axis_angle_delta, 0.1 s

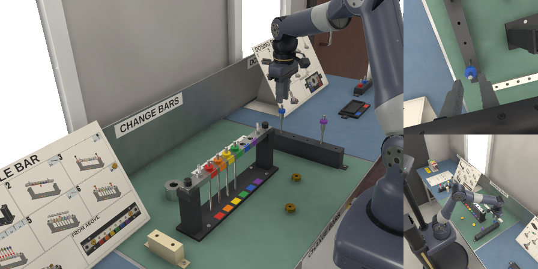R 506 -212 189, 1 0 -100, -1 100 0, 27. Base. Camera -71 863 712, 58 -67 -47, -77 -63 -6

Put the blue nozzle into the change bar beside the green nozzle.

position: 0.0 0.0 -1.5; rotation: -0.52 0.85 -0.09 0.1; gripper: 2.0
